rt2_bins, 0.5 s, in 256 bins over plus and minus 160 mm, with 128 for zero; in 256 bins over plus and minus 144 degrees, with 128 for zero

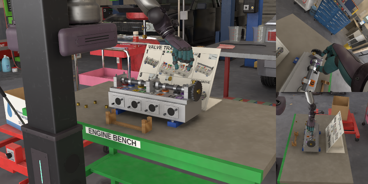R 444 -179 226, 0 0 -100, -5 -100 0, 24, tips 15 21 124, 15 76 125, 6 44 74, -10 41 65, -21 39 59. Base. Camera -734 -826 499, 77 57 -27, 59 -81 -3

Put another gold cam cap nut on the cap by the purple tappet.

0 96 201 120 128 128 174 194 128 128 128 128 128 128 128 128 128 128 127 128 128 128 128 128 128 128
